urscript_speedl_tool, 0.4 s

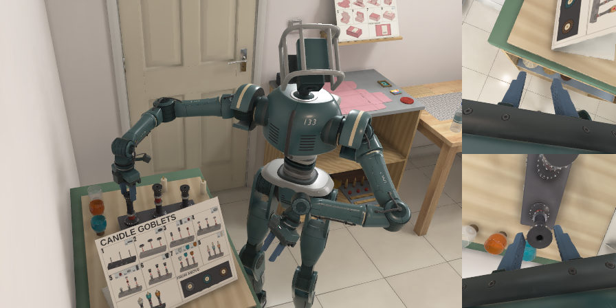R -346 1087 1322, 0 100 1, 72 1 -69, 47. L 162 1140 1096, -45 86 -22, -46 -1 89, 42. Base. Camera 2115, 2 56 83, 100 -3 0

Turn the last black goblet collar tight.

speedl(in_tool([0.000, 0.000, 0.000, 0.01, 0.00, -0.11]), a=5) # right
rq_move(184) # right
speedl(in_tool([0.000, 0.000, 0.000, 0.00, 0.00, 0.00]), a=5) # left
rq_move(159) # left
set_base([0.000, 0.000, 0.000])
